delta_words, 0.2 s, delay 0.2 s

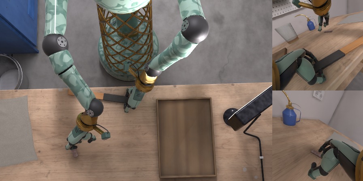R -186 1045 -27, 15 92 -37, -92 -1 -39, 24, tips 13 14 90, 13 65 91, 5 37 62. L -41 1089 134, -39 92 6, 14 0 99, 12, tips 15 -22 91, 16 -55 92, 6 -37 55. Camera 1087, 0 99 16, 100 0 0

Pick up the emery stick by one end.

R left 29 down 18 near 12 tipaway 0 open 1t500500500i500500500m500500500 L left 2 tipaway 1 tipleft 7 close 12t500491497i501509496m500500498
